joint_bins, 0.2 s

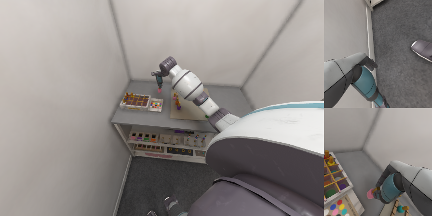R joints 36 38 -13 99 26 -82 28, 735 -407 998, 1 -1 -100, 97 -23 1, 1, tips 21 43 153, 24 73 155, 9 56 79. L joints -10 11 -4 49 1 -23 -5, 78 366 272, -48 25 -84, -85 9 51, 119, tips 22 14 152, 30 -130 154, 6 -130 154. Torso joints 563. Base. Head -32 49. Camera 102 -41 1541, 56 -35 -75, -52 -85 0

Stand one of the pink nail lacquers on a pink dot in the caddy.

137 117 117 127 121 123 131 0 128 128 128 128 128 128 128 128 128 128 128 128 128 128 128 128 255 128 128 128 128 128 128 128 128 128 128 128 128 128 128 128
